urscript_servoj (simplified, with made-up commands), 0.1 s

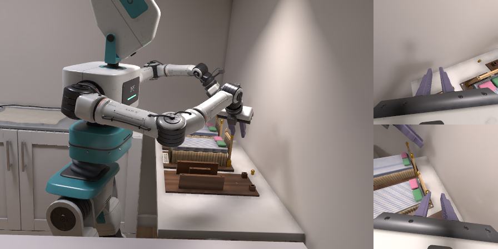R joints 82 10 -67 74 -94 66 -14, 565 133 1086, 19 66 -73, 96 -28 -1, 32. L joints 131 86 -121 116 -107 60 35, 536 419 1104, 71 0 -71, 0 -100 0, 24. Torso joints 399. Base. Camera 518 -1215 1473, -12 96 -27, 98 15 10
right: servoj([1.4225, 0.1682, -1.1639, 1.2873, -1.6479, 1.1560, -0.2435])
right: rq_move(191)
left: servoj([2.2947, 1.4985, -2.1108, 2.0269, -1.8745, 1.0418, 0.6132])
left: rq_move(207)
set_torso([0.399])
set_base([0.000, 0.000, 0.0000])

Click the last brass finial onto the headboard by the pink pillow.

right: servoj([1.3686, 0.1442, -1.1764, 1.1391, -1.6501, 1.1018, -0.3754])
